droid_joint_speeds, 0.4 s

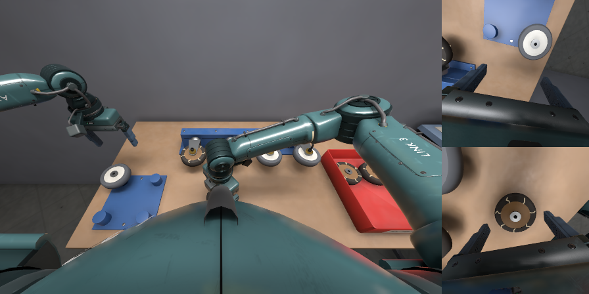R joints 81 14 -105 113 75 -78 -28, 311 2 71, 1 -1 -100, -77 -64 0, 110. L joints 107 68 -113 105 -86 81 36, 435 350 183, 1 -1 -100, 0 100 -1, 110. Torso joints 446. Base. Head 0 50. Camera 106 0 550, 64 0 -76, 0 -100 0

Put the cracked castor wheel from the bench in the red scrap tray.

[-0.21, -0.04, -0.16, -0.18, -0.24, 0.17, -0.04, 0.00, 0.00, 0.00, 0.00, 0.00, 0.00, 0.00, 0.00, 0.00, 0.000, 0.000, 0.000, 0.000, 0.00, 0.00]
